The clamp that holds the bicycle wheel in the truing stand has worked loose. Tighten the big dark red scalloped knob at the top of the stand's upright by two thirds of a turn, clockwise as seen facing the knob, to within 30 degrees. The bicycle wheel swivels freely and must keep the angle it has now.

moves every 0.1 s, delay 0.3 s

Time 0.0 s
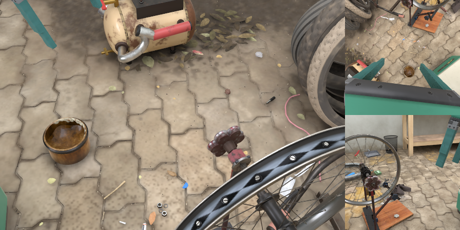C549 R452624422527596502438519424128e362567355

hold
R506502497502500498500
R516506492506500496500
R527510485509500493500
R537513479510501490500
R542515475510501488500
R544516473509502487500
R544515473508503488500
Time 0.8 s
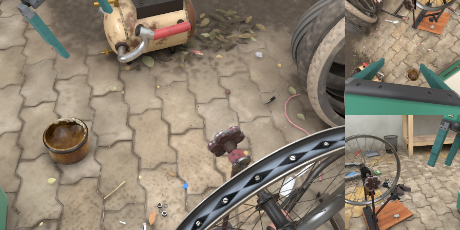C549 R462628417536592512440533427128e356566353

R544515473507504488500
R544514472506505489500
R543515471505506491500
R543515470504508493500
R542515470503509495500
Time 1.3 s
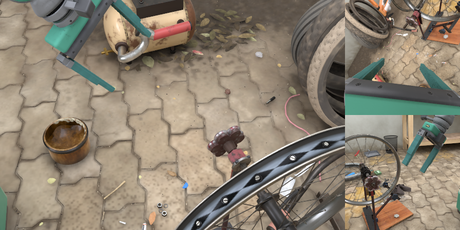C549 R483636404554581522445553435128e355566352

R541515470502511499500
R541517470501512503500
R540519471501513506500
R539521472501514509500
R534520477501513508500
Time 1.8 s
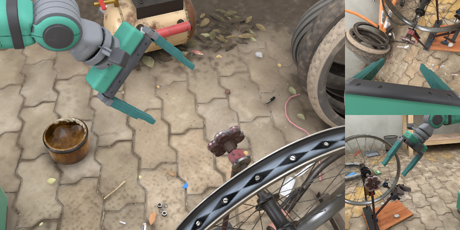C549 R505644388563576517440561448128e367568353

R528516483502509505500
R517512489502505503500
R511506494501503501500
R505503497
hold
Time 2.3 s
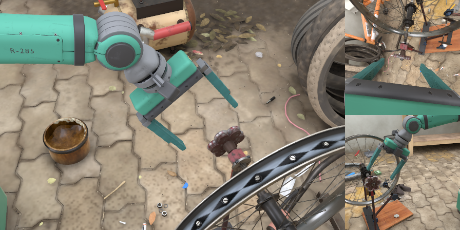C549 R523654376556582507424555464128e391566352

hold
R501501501499500501479
R508508502497500506500
R515516503495500511500
R518522503494499514500
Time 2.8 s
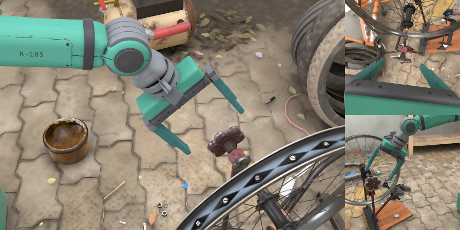C549 R525656375556583506423554466122e396566352

R516525501493499515500
R512523500494500514500
R508519499495500511500
R504514499497500508500
R501509499498500506500
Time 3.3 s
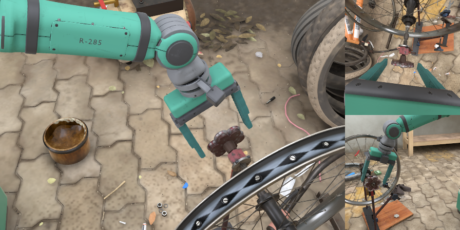C549 R533667376536593497414531461107e425555357

hold
R500501500
hold
hold
R500500500500499500460
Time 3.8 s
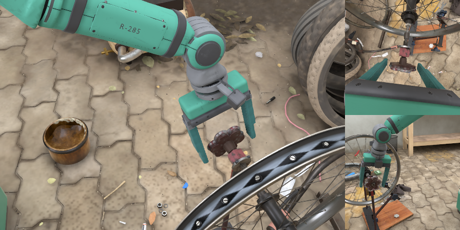C549 R534671375527596493411522460107e439546361

R500500500500499500460
R500500500500500500460
R499500500500501500460
R500500500500501499490
R501500501503501493490
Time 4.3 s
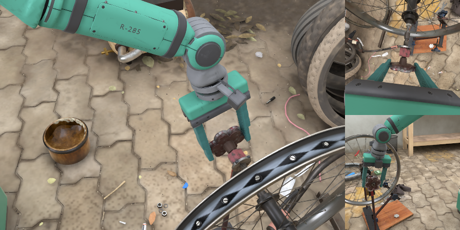C549 R535671375527596494412522459082e439546361

R502500501506501487490
R502499501508501483500
R502499501508501483500
R502499501508501483500
R502499501508501483500
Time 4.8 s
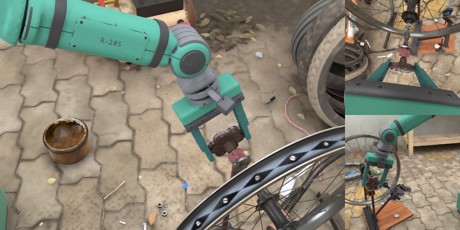C549 R535671376543590500416539462082e425555356

R502498501508501483500
R501498501508501483500
R501499501508501483500
R501499501508501483500
R501499501508501484500
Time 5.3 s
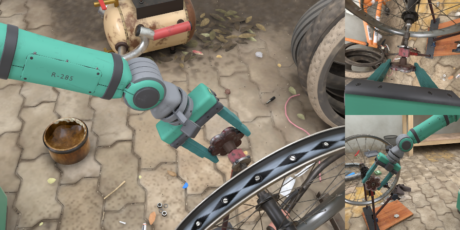C549 R536670376569571512434569471082e411562353

R501499501507500486500
R500499501504500492500
hold
hold
R500501500500500501525
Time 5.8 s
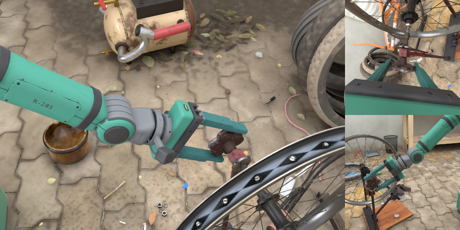C549 R537669376586548519455587482082e415560352

R500501500499500503500
R499502500496500508500
R499502500494499513500
R498502500493499517500
R499501499492499517500
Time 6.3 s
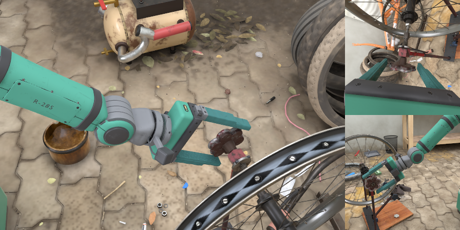C549 R537669376583553517450584480107e413561352

R498502499492499517500
R498502499492500517500
R498501500492500517500
R498501499492500517500
R498502499492499517500
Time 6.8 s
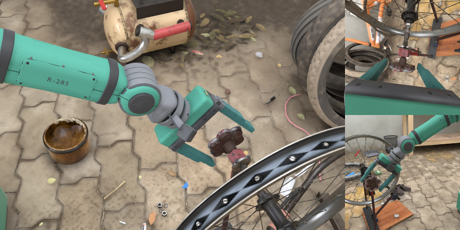C549 R536670376565575511430564469107e412561352

R498502499492499517500
R498501499492499517500
R498500499493500516500
R498499500496500511500
R499499500
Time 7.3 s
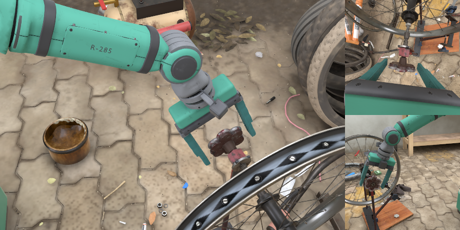C549 R535671376539592498415535461107e426555356

hold
hold
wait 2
R500500500500500500460
R500500500499500500460
R500500500500500500460
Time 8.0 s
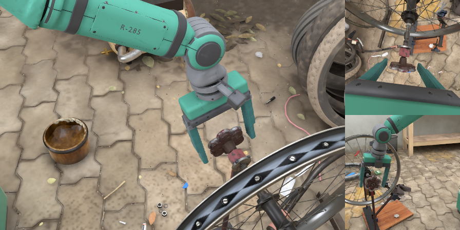C549 R535671375527596494411522459107e439546360

R500500500500500500490
R500500500502500496490
R501500501505500490490
R502500501507501485500
R502499501508501483500
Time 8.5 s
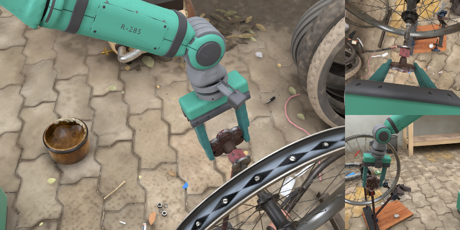C549 R535671375527596493411522459077e439546360

R502499501508501483500
R502499501508501483500
R502499501508501483500
R502499501508500483500
R502499501508500483500
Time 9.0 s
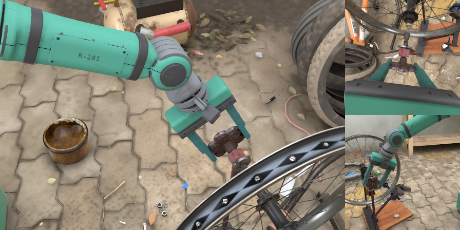C549 R536671376551586504420549464077e420558354

R502499501508500483500
R502499501508501483500
R501499501507501484500
R501499500505500488500
R500500500
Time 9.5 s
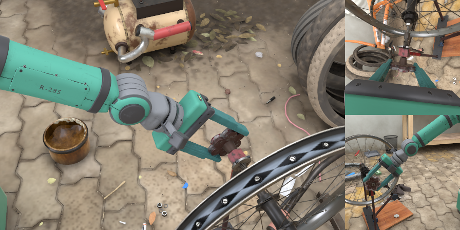C549 R537670376576564515441577475077e410562352

hold
hold
R500500500500500501530
R500501500499500503500
R500501500496499508500
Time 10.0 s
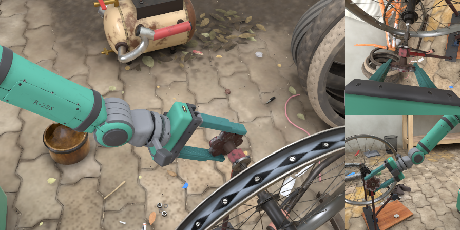C549 R537669376586548519455587482077e416560352

R499502500493499513500
R498502500492499516500
R498502500492499517500e498501506
R498502499492499517500
R498502500492500517500
